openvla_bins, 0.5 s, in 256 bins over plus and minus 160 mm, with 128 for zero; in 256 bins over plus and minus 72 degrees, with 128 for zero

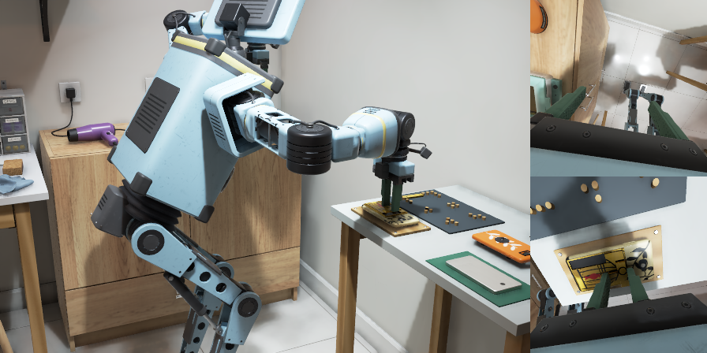R 321 71 1541, -1 95 30, 42 28 -87, 31. L -30 -337 2172, 0 95 31, 43 28 -86, 110. Base. Camera 590, 0 -95 -31

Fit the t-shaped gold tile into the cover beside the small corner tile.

128 133 130 128 129 128 57 128 128 128 128 128 128 255 128 128 128
